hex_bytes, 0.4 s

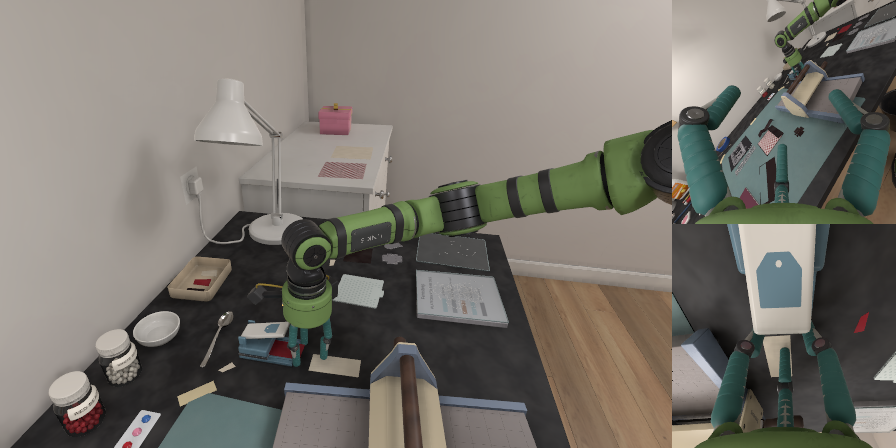R -54 538 503, -3 100 0, -31 -1 95, 45. L 311 300 51, -63 7 77, 77 16 62, 102. Camera 555, 0 48 88, 100 0 0

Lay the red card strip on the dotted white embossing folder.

7A17CC7F18008008009E0800800800800800800000
